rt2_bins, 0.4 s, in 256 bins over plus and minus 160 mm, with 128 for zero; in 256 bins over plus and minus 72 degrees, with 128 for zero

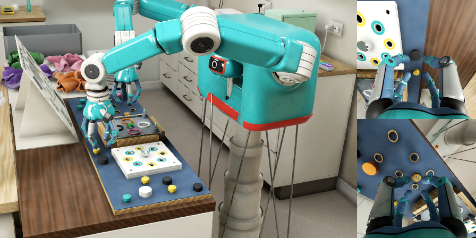R 391 -191 74, -1 0 -100, 6 100 0, 33, tips 0 -24 123, 22 0 123, 0 23 123, -23 0 123. L 567 125 86, -1 -1 -100, 71 71 -2, 41, tips 0 28 123, 27 0 123, 0 -27 123, -27 0 123. Base. Camera 847 1300 656, -37 -84 -39, -92 39 3

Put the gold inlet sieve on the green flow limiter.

0 127 128 95 127 128 128 201 128 132 129 127 128 129 128 127 129 130 128 129 128 128 128 128 128 128 171 128 128 128 128 128 128 128 128 128 128 128 128 128 128 128
